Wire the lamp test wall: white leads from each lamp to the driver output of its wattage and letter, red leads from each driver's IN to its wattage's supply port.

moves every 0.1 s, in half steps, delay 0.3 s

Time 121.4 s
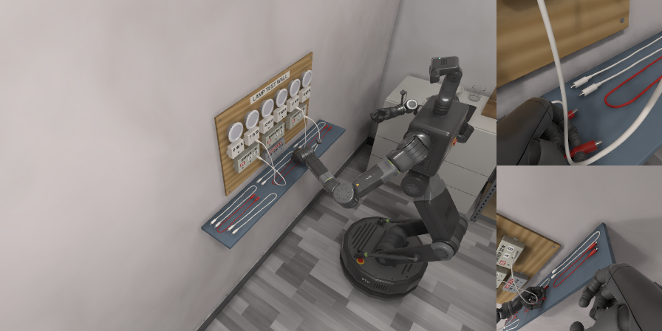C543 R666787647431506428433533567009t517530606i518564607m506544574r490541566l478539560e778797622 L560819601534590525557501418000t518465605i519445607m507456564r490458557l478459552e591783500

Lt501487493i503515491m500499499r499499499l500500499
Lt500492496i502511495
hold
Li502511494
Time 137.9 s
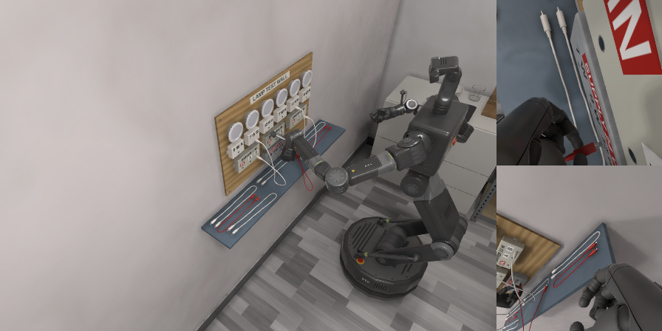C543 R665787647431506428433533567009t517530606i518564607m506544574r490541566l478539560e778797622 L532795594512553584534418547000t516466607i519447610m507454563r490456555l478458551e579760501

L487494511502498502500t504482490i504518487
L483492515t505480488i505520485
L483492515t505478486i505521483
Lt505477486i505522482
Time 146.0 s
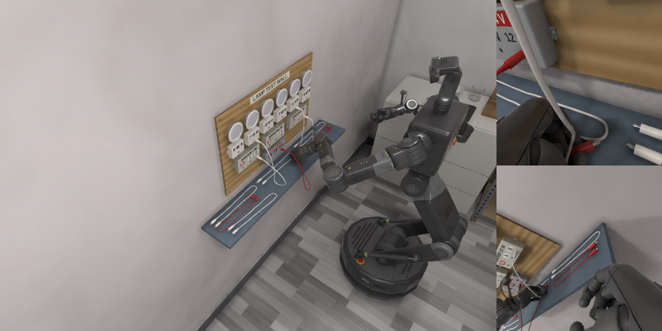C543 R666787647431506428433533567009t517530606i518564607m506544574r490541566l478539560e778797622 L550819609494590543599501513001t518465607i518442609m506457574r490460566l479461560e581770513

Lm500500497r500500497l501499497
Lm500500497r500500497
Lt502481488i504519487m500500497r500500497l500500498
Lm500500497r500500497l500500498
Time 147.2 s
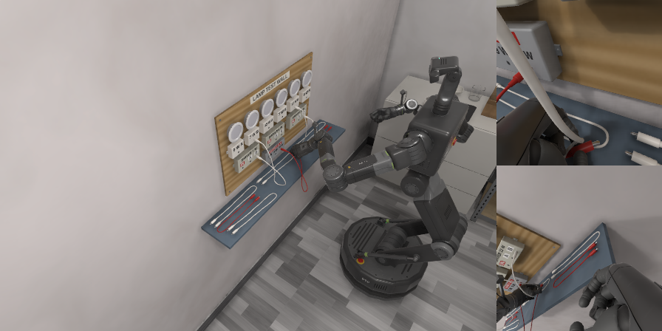C543 R666787647431506428433533567009t517530606i518564607m506544574r490541566l478539560e778797622 L551813609494590542599500513000t518464606i519444608m506456564r490459557l478459552e580768513

hold
L502496496
L511478482
L522456463
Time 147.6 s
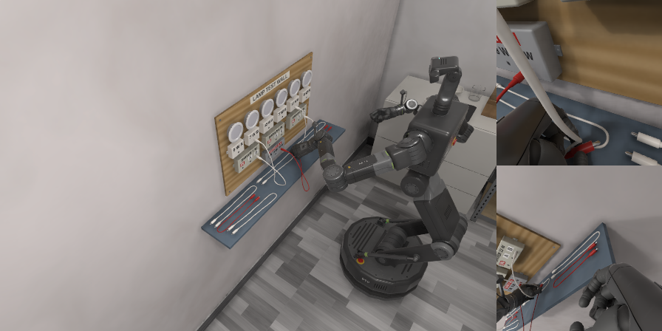C543 R665787647431506428433533567009t517530606i518564607m506544574r490541566l478539560e778797622 L551813609494590542599500513000t518464606i519444608m506455562r490457556l478458551e580768513

L537426440e492464444
L549408422502498498500t501489494i502511493e493452430
L554396416509488484500t502487493i503513492m500500501
L552396420515476469500t501485491i502515490
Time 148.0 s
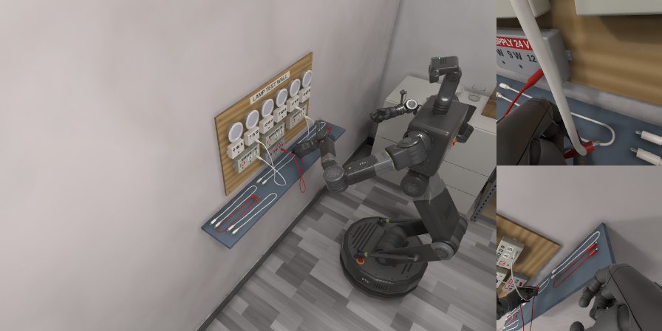C543 R665787647431506428433533567009t517530606i518564607m506544574r490541566l478539560e778797622 L553810606494590542599500513000t518464606i519444608m506455562r490457555l478458550e580766509

L547396432520468459500t502483490i502517489
L542396446522466455500t503481488i504518487
L533390471524464453500t503479487i504520486e495458480
L522388499526464451500
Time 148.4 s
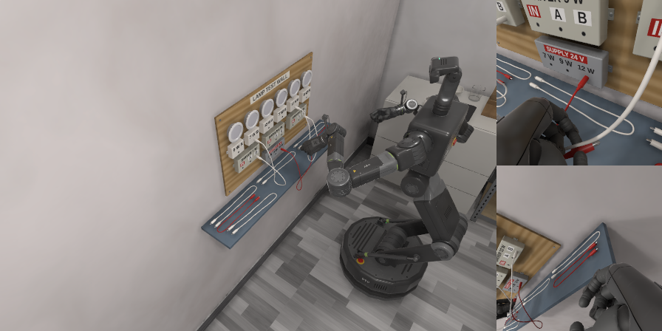C543 R666787647431506428433533567009t517530606i518564607m506544574r490541566l478539560e778797622 L564789589500587549596487523000t517464606i519444608m506455563r490457555l478458550e579758496

L507400530526464451500
L492422554524464451500
L471464573524464451500
L452504584524464453500
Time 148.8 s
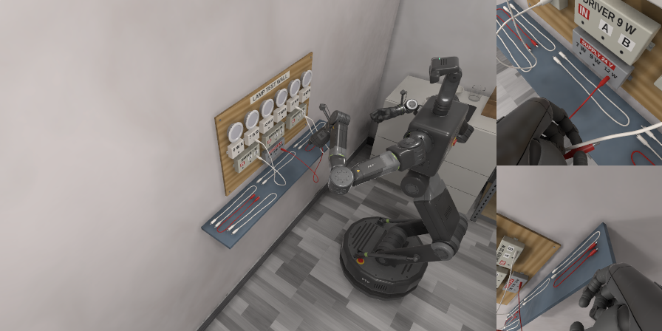C543 R666786647431506428433533567009t517530606i518564607m506544574r490541566l478539560e778797622 L570768585511576564580455539000t518464607i519444609m506455563r490457555l478458550e579750492

L436542589522468459500
L432554589519472467500
L438554579513482481500
L451542562506492492500
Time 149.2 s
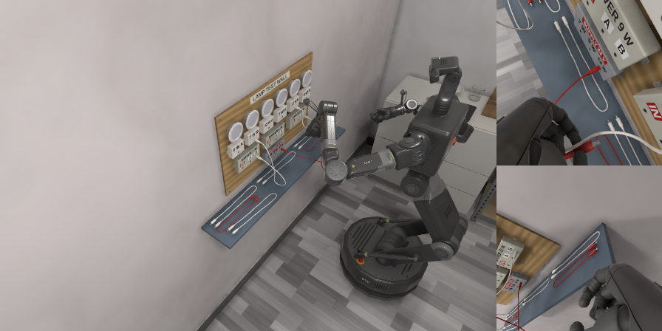C543 R666787647431506428433533567009t517530606i518564607m506544574r490541566l478539560e778797622 L564762599516560578551427546000t518464607i519444609m506455563r490457555l478458550e576751504

L472524535
L489510514
L498500500
Lt502483490i503517489m500500499
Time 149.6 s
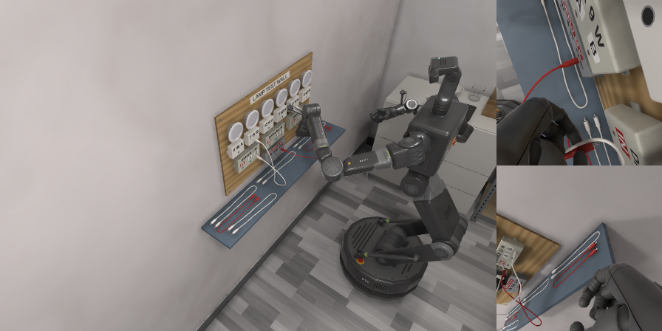C543 R665787647431506428433533567009t517530606i518564607m506544574r490541566l478539560e778797622 L553771614515552584536418545000t518464607i519444609m506455563r490457555l478458550e576757516

Lt502487493i503513492m500499498r500499499
Lt501490495i502511494m500499499
hold
hold
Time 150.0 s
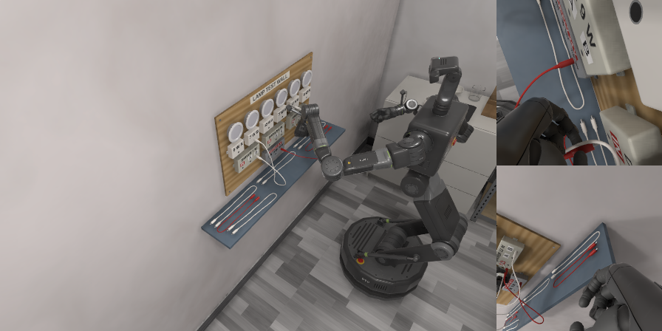C543 R665787647431506428433533567009t517530606i518564607m506544574r490541566l478539560e778797622 L553772614514552584536418544000t518464607i519444609m506455562r490457555l478458550e576757517

hold
Lm500501501r500501501
hold
hold
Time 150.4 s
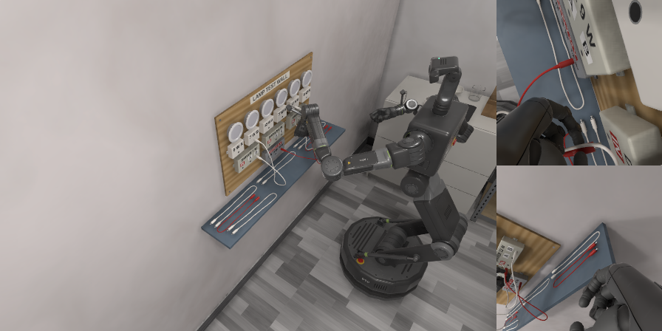C543 R665787647431506428433533567009t517530606i518564607m506544574r490541566l478539560e778797622 L553772614514552584537418544000t517464607i521444609m506454562r490456555l478458550e576757517

hold
hold
hold
hold
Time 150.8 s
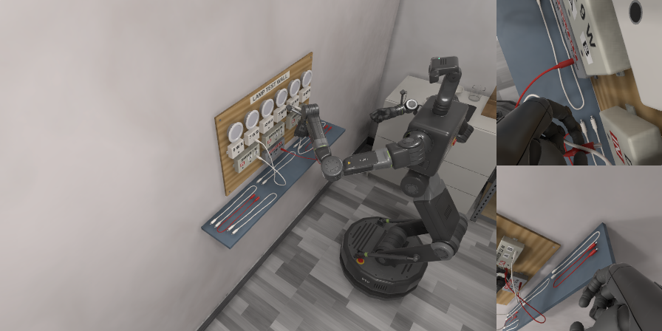C543 R665787647431506428433533567009t517530606i518564607m506544574r490541566l478539560e778797622 L553772614514552584537418544000t517464607i521444609m506455563r490457556l478458550e576757517

hold
hold
hold
hold
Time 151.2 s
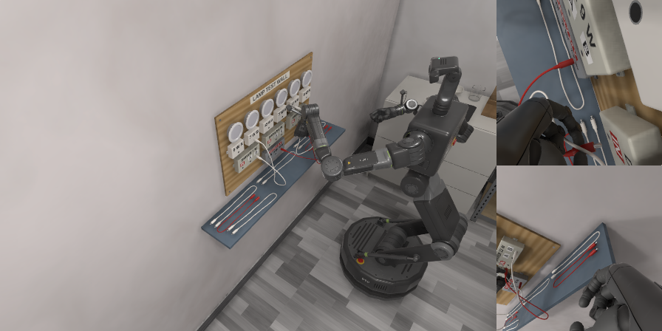C543 R665787647431506428433533567009t517530606i518564607m506544574r490541566l478539560e778797622 L553772614514552584537418544000t517464607i521444609m506455563r490457556l478458550e576757517

hold
hold
hold
hold
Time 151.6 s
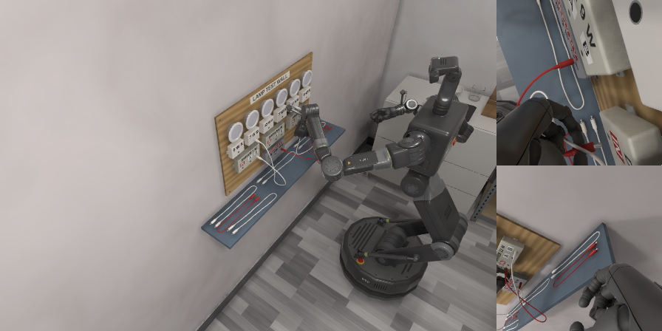C543 R665787647431506428433533567009t517530606i518564607m506544574r490541566l478539560e778797622 L553772614514552584537418544000t517464607i521444609m506455563r490457556l478458550e576757517

hold
hold
hold
hold
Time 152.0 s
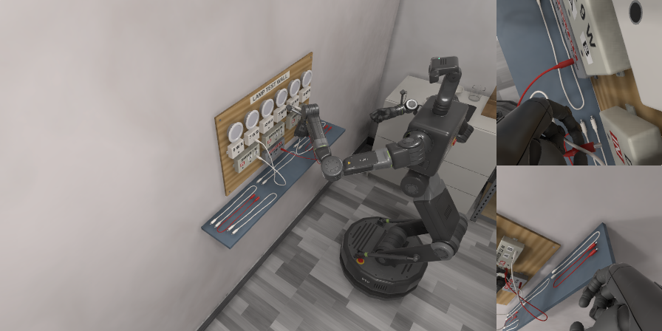C543 R665787647431506428433533567009t517530606i518564607m506544574r490541566l478539560e778797622 L553772614514552584537418544000t517464607i521444609m506455563r490457556l478458550e576757517

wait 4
L500500502498494498500
L498500504496488496500
L498498506492480494500
L498498506490476492500
L498498506490478492500
L498498504492482494500
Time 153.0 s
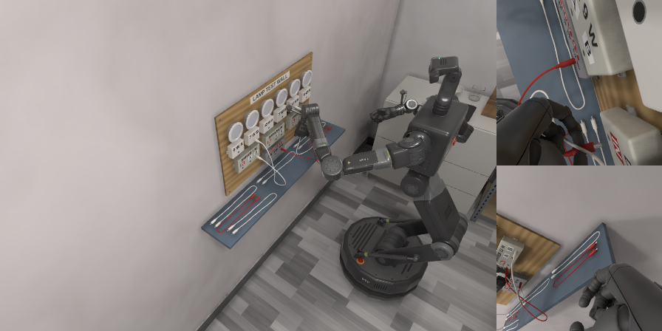C543 R665787647431506428433533567009t517530606i518564607m506544574r490541566l478539560e778797622 L552772615512553584534418547000t517464607i521444609m506455563r490457556l478458550e576757518

L498498502496490496500
hold
hold
L500498500
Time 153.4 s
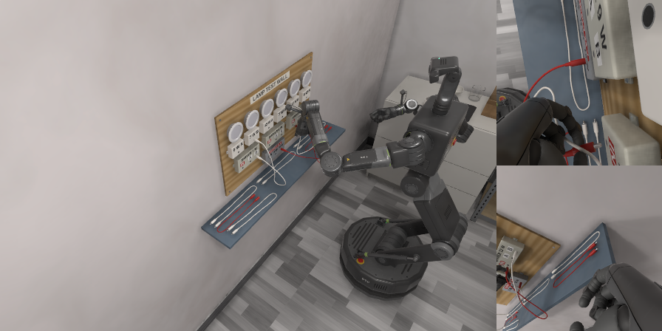C543 R665787647431506428433533567009t517530606i518564607m506544574r490541566l478539560e778797622 L552772616504557582524420555000t517464607i521444609m506455563r490457556l478458550e576755523

hold
L498498502e500496498
L494500504502502500500e498492500
L492500506
L490500506
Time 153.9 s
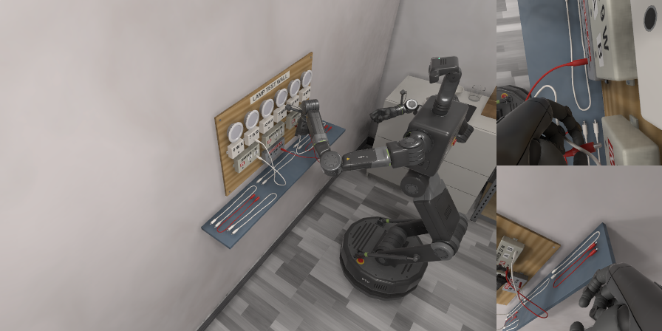C543 R665787647431506428433533567009t517530606i518564607m506544574r490541566l478539560e778797622 L551772616502558582521420556000t517464607i521444609m506455563r490457556l478458550e576755523

L490496504
L492494500
L492492498502496504500t503487493i500513492
L492492496504490506500t503485491i500515490
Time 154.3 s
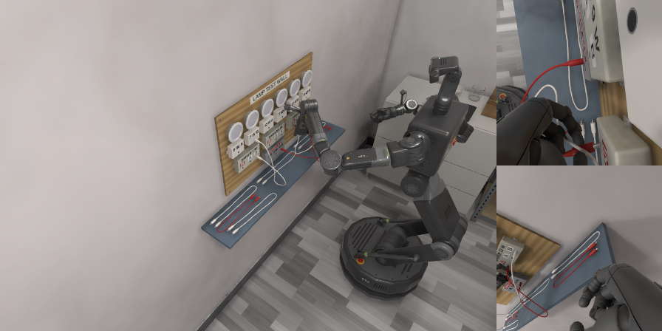C543 R665787647431506428433533567009t517530606i518564607m506544574r490541566l478539560e778797622 L550772617503557582521419555000t516464607i521444609m506455563r490457556l478458550e576754524

L490492498504488506500t504483490i502517489
L488494501502492504500t504481488i503518487
L486494507t505479486i504520485
L481494511t505478485i505521484
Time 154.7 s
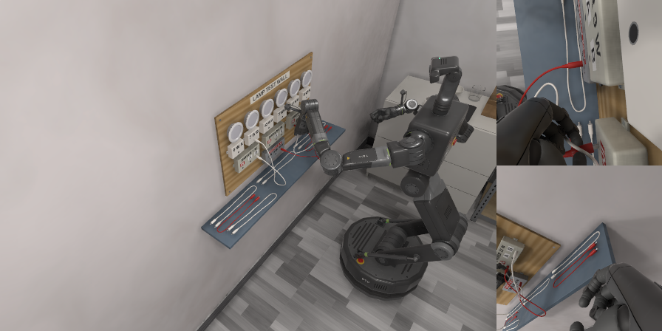C543 R666787647431506428433533567009t517530606i518564607m506544574r490541566l478539560e778797622 L549771617500556583522419555000t516464607i519444609m506455563r490457556l478458550e576754523

L481494511t505479486
L482494509
hold
hold
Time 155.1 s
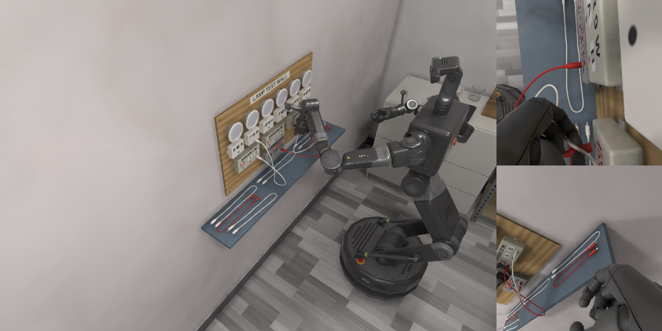C543 R666786647431506428433533567009t517530606i518564607m506544574r490541566l478539560e778797622 L548771617497556583521419555000t514463606i518444609m506455563r490457556l478458550e576754524

hold
hold
hold
hold
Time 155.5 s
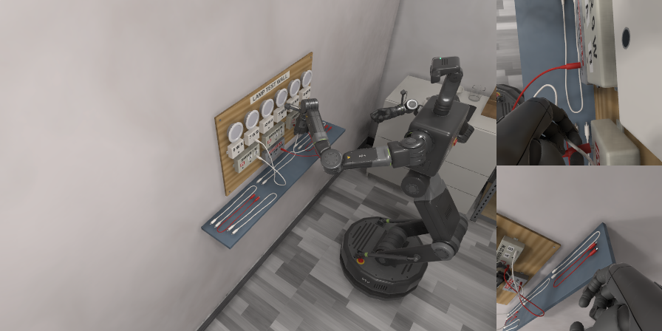C543 R666786647431506428433533567009t517530606i518564607m506544574r490541566l478539560e778797622 L548771617497556583521419556000t513463606i518444609m506455563r490457556l478458550e576754525

L484496505
L482496503
L480496503
L482496505
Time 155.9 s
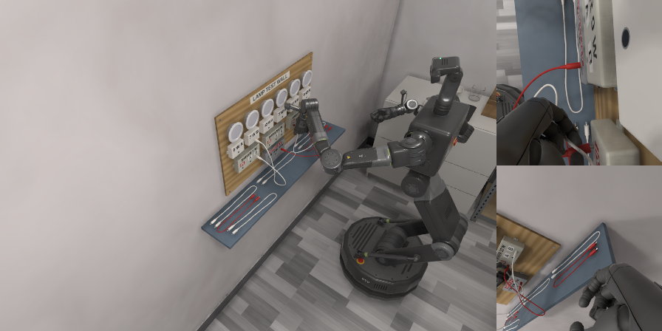C543 R666786647431506428433533567009t517530606i518564607m506544574r490541566l478539560e778797622 L548771617497556583521419556000t513463606i518444609m506455563r490457556l478458550e576754525

hold
hold
hold
hold
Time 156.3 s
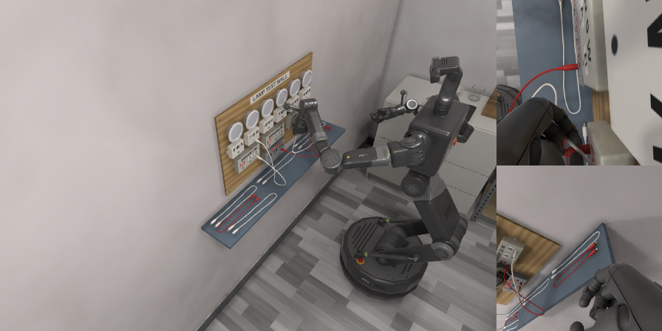C543 R666787647431506428433533567009t517530606i518564607m506544574r490541566l478539560e778797622 L547771618497556583521419555000t513463606i518444609m506455563r490457556l478458550e576754525

L498498498
L504498494
L506498494
hold
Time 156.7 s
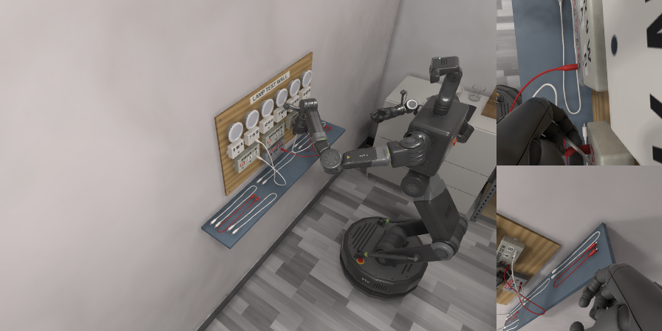C543 R666787647431506428433533567009t517530606i518564607m506544574r490541566l478539560e778797622 L547771618497556583521419555000t513463606i518444609m506455563r490457556l478458550e576754525

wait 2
Lt506481488i504519486m500500501l501501501
Lt504492495i501506494m500501505r500502503l500500503
Lt502508499i499491498m500501509r500501505l501502506
Lt502512500i498485499m500500507r500502506
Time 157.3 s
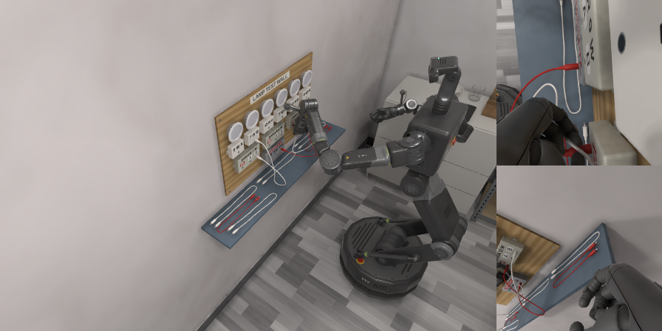C543 R665787648431506428433533567009t517530606i518564607m506544574r490541566l478539560e778797622 L547771618496556583521419555000t514463607i519444609m506455563r490457556l478458550e576754524

Lt501513501i498484500m500500505l500501503
Lt501509502i499488500m500501504r500500502l500500502
Lt501504500i500496500m500500503r500500502
Lt500502499i500501500r500500502l500500502
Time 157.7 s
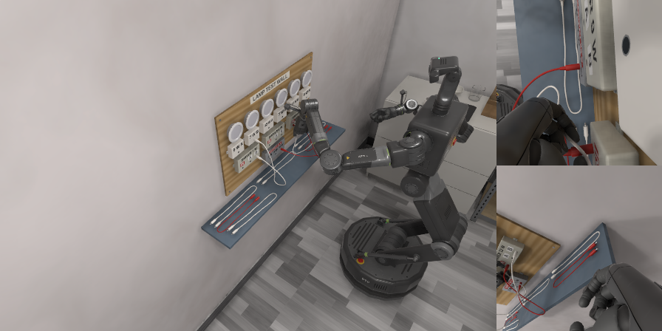C543 R665787647431506428433533567009t517530606i518564607m506544574r490541566l478539560e778797622 L547771617496556583521419555012t516472606i517433608m506456571r490459562l479460556e576754524

L498496492t500499499i500501500r500500503l501501502
L499486478t500496499i500503499m500500499r500500501l501501501
L498480464t500493498i500504498m500500497r500500498l501500498
L498476454t501493498i501506498
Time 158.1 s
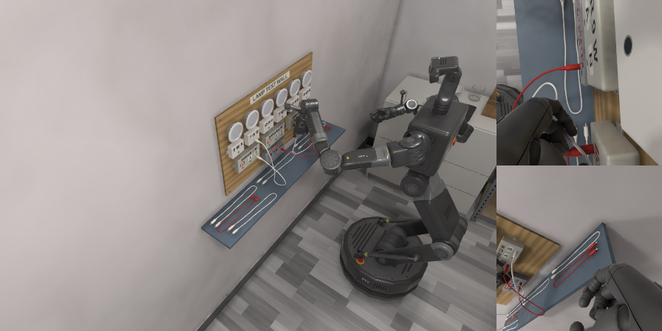C543 R665787647431506428433533567009t517530606i518564607m506544574r490541566l478539560e778797622 L547771617496556583521419555021t517478606i517427608m506456574r490460564l478460558e576754524

L498478444m500500497r500500497l501500497
L497478432t500506502i500498502m500500503r500500502l500500502
L497480426i499496502r500500502l500500502
L497480430i499496502m500500503l500500502
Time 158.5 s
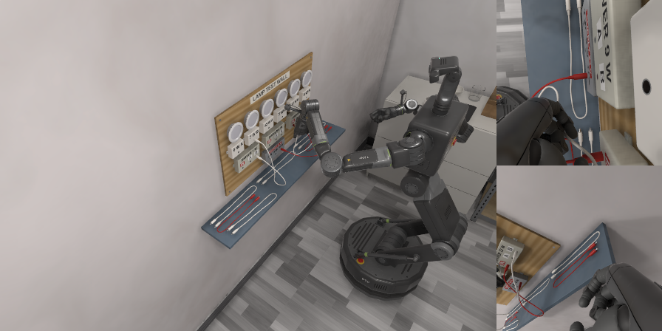C543 R665787647431506428433533567009t517530606i518564607m506544574r490541566l478539560e778797622 L547767610496556583521419555012t517471604i517432606m506456572r490460563l479460557e575753519

L500486448r500500502l500500501
L501494474i500501500
hold
hold
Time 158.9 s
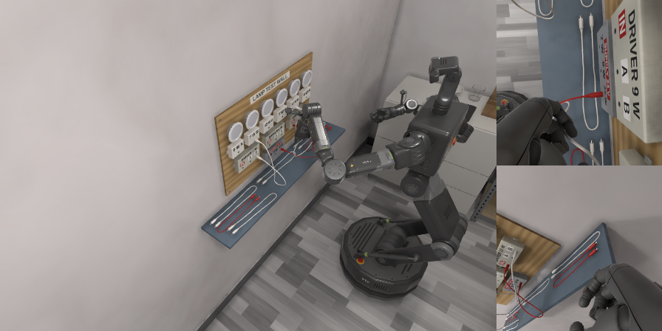C543 R665787647431506428433533567009t517530606i518564607m506544574r490541566l478539560e778797622 L547764596496555583521419555020t517477607i517428608m506456574r490460565l479460559e576753508

hold
hold
hold
hold
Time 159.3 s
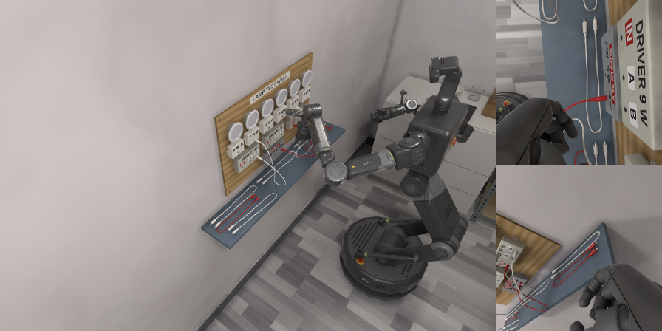C543 R665787647431506428433533567009t517530606i518564607m506544574r490541566l478539560e778797622 L547763595496556583521419555019t517477607i517429608m506456574r490460566l479460559e576752505

hold
hold
hold
hold
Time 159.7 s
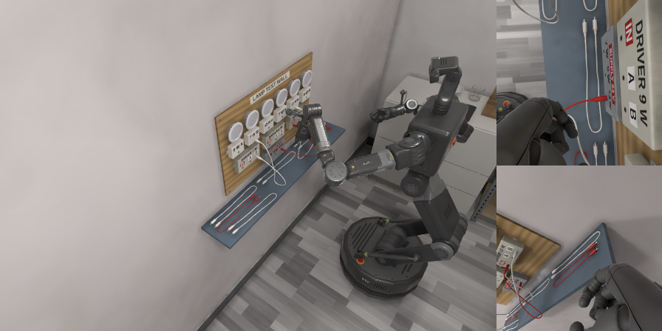C543 R665787647431506428433533567009t517530606i518564607m506544574r490541566l478539560e778797622 L547763595496556583521419555019t517477607i517429608m506456574r490460566l479460559e576752505

hold
hold
hold
hold
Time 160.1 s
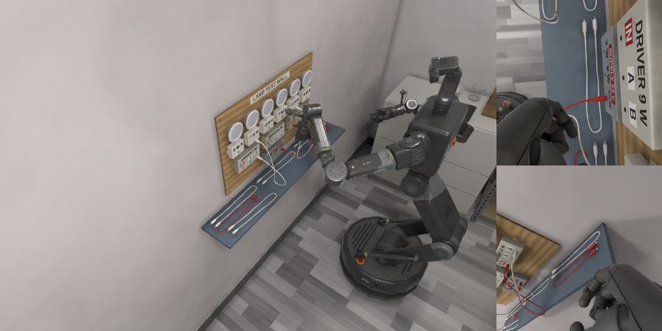C543 R665787647431506428433533567009t517530606i518564607m506544574r490541566l478539560e778797622 L547763595496556583521419555019t517477607i517429608m506456574r490460566l479460559e576752505

hold
hold
hold
hold
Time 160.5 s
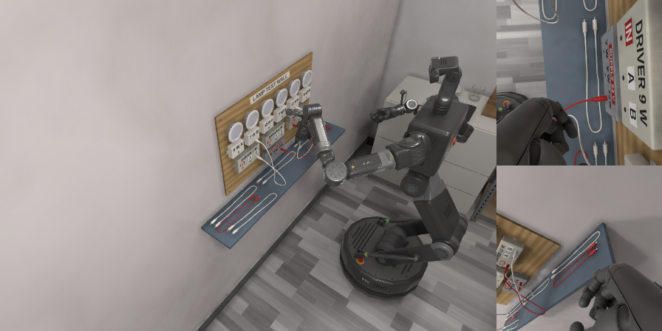C543 R665787647431506428433533567009t517530606i518564607m506544574r490541566l478539560e778797622 L547763595496556583521419555019t517477607i517429608m506456574r490460566l479460559e576752505

Le502510504
Le501516514
L502496496t500497500i501504500e503522514
L513484481t500491500i501509500e504512496
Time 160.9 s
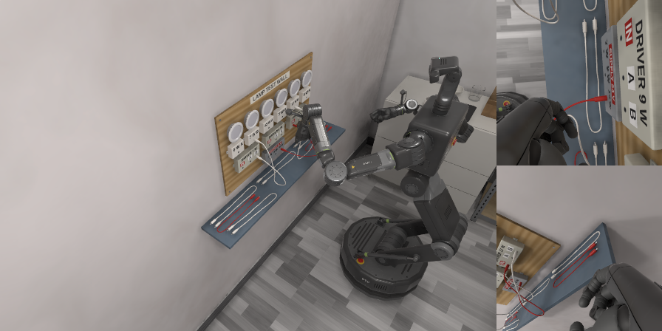C543 R665787647431506428433533567009t517530606i518564607m506544574r490541566l478539560e778797622 L547763595496556583521419555019t517477607i517429608m506456574r490460566l479460559e576752505

L524470461502502502500t500488500i501512500
L532460445508510508500i500506500
L537458440515518515500t501494500i501506500
L535462443523528523500t500496500
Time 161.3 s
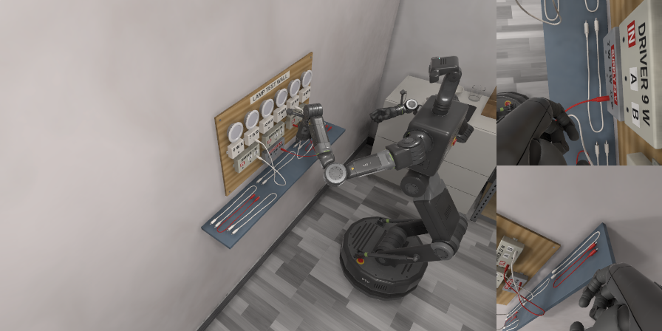C543 R665787647431506428433533567009t517530606i518564607m506544574r490541566l478539560e778797622 L548761593496556583521419555011t517472607i518435608m506456574r490460566l479460559e577756506

L532472451529534529500t500503498i501507497m500500499r500500499e541506392
L532486461531538533500t500504499i500501499m499500500r500500499e551504388
L533500471529538531500t500499500m499500500r499500500
L531508481525532527500t501495498i501505498m500500499r500500499l500500499
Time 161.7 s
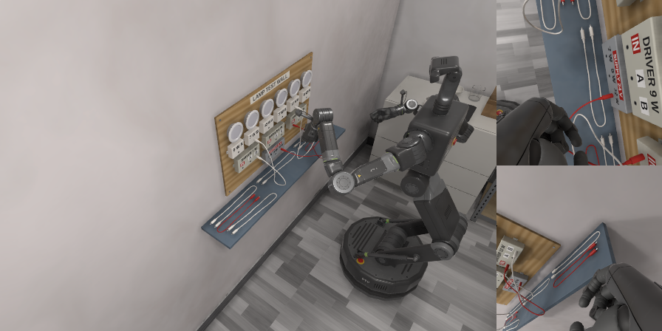C543 R666787647431506428433533567009t517530606i518564607m506544574r490541566l478539560e778797622 L554754583500548588534417545000t518464607i518442608m506456574r490460566l479460559e580755491

L527514487521526521500t500499501i500499501m501500500r500500501l500501500
L522516491519520519500t500499499i500501500
L522516495517520517500t499500501i499497501m500500501r500500501e543456442
L522514499515518515500e534480459
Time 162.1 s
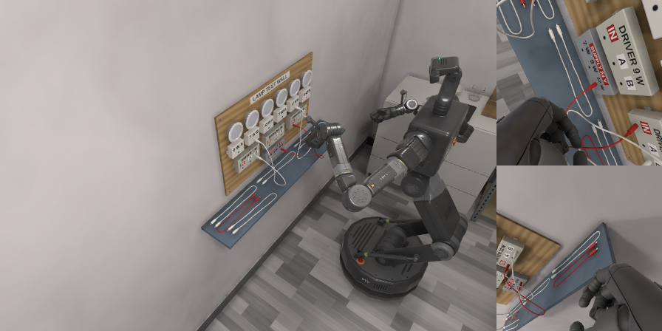C543 R666786647431506428433533567009t517530606i518564607m506544574r490541566l478539560e778797622 L562753576515531594560422516000t518463605i519446606m506457573r490460565l479460559e590754471

L520514499513518513500i500498501e527534481
L516516497511516513500
L516516495511514513500
L522520495515520517500
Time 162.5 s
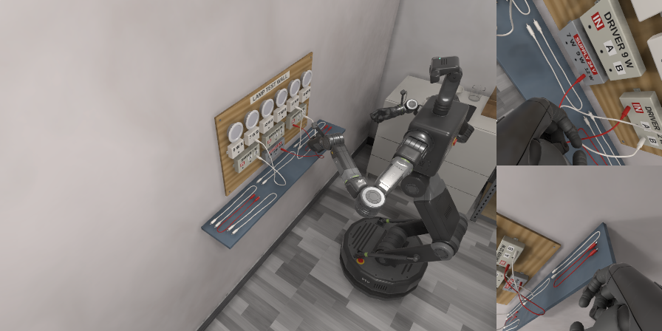C543 R666786647431506428433533567009t517530606i518564607m506544574r490541566l478539560e778797622 L567755575523523594569428501000t517463606i519444607m506457574r490460566l478461559e599746459

L532528493523528523500
L540536490529534529500
L542538490533536533500
L546542490531536531500
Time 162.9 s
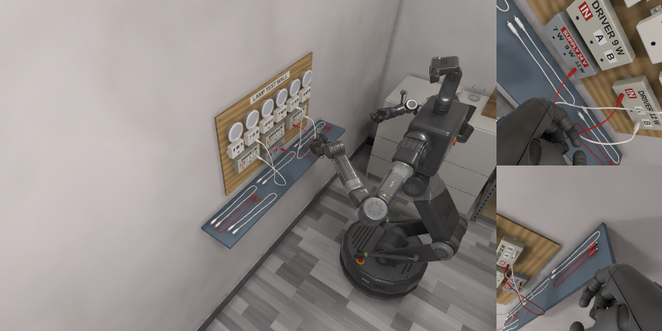C543 R665787647431506428433533567009t517530606i518564607m506544574r490541566l478539560e778797622 L571758574532518593575435487000t517463606i519443608m506457574r490460566l478461559e604760458

L552550492525532527500
L566566491517522521500
L579584489510512510500
L578588491
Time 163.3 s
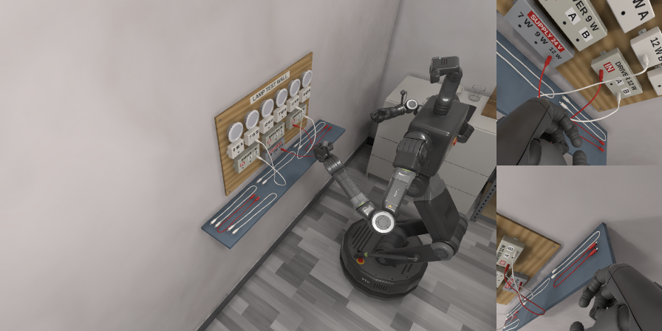C543 R666786647431506428433533567009t517530606i518564607m506544574r490541566l478539560e778797622 L581766571552507585579459455000t517463606i519443608m506457574r490460566l478461559e618782461

L564574493
L540548498
L516524501
L502508502
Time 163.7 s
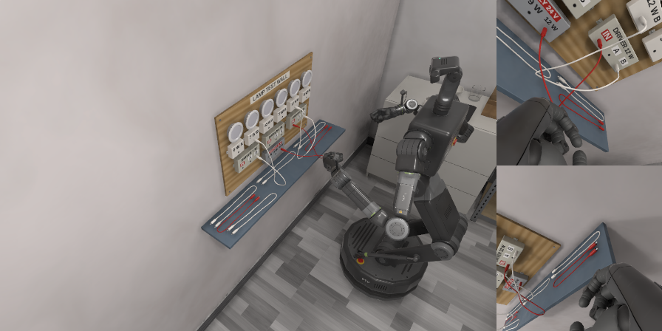C543 R666786647431506428433533567009t517530606i518564607m506544574r490541566l478539560e778797622 L596781569558505581578468447000t517463606i519443608m506457574r490460566l478461559e637793462

hold
hold
hold
hold
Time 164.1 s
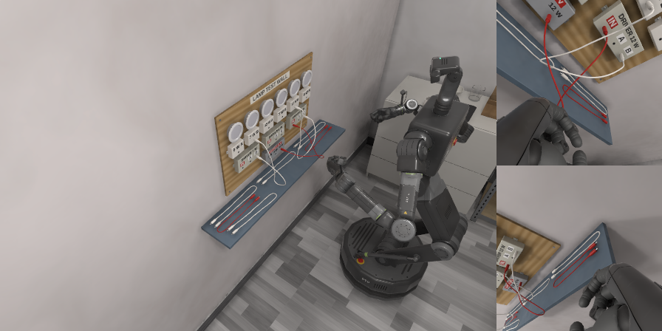C543 R666787647431506428433533567009t517530606i518564607m506544574r490541566l478539560e778797622 L599786569558506581578468446000t517463606i519443608m506457574r490460566l478461559e644795462

hold
L498500504
hold
hold
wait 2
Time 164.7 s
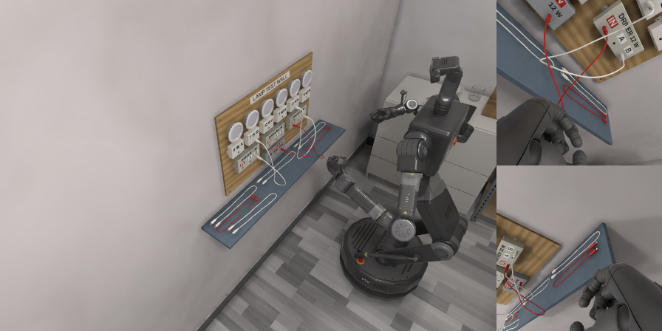C543 R666787647431506428433533567009t517530606i518564607m506544574r490541566l478539560e778797622 L599786569558506581578467446000t517463606i519443608m506457574r490460566l478461559e644795462

B500503500
B500507500
B500513500
B500519500
L494500496500500500500 B500525500
B500530500
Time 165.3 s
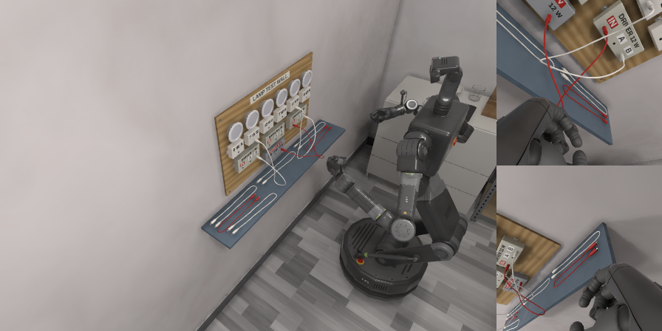C543 R665787647431505428433533567009t517530606i518564607m506544574r490541566l478539560e777797621 L599786568558506581578467446000t517463606i519443608m506457574r490460566l478461559e643795461

B500535499
B500540499
L498500502 B500545500
B500549500
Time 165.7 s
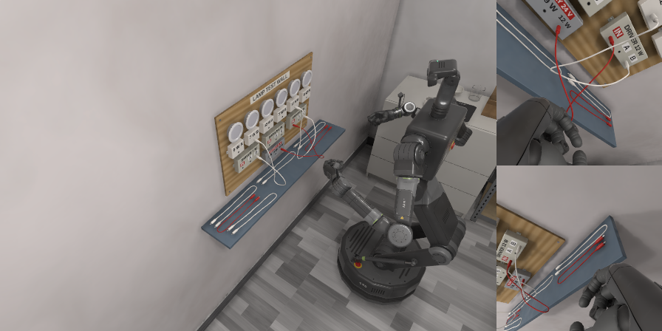C543 R659787639431506428433533567009t517530606i518564607m506544574r490541566l478539560e771797614 L593786561558506581578468447000t517463606i519443608m506457574r490460566l478461559e637795454

B500553499
B500557499
B499560500
B499564500
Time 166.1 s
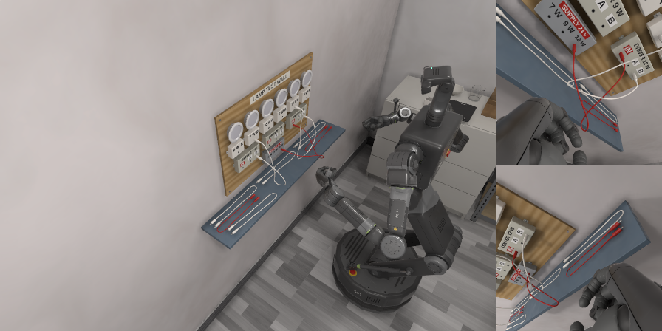C543 R648787626431506428433533567009t517530606i518564607m506544574r490541566l478539560e760797600 L581786547558506581578468446000t517463606i519443608m506457574r490460566l478461559e625795440

B500567499
B500569499
B500571499
B500572500
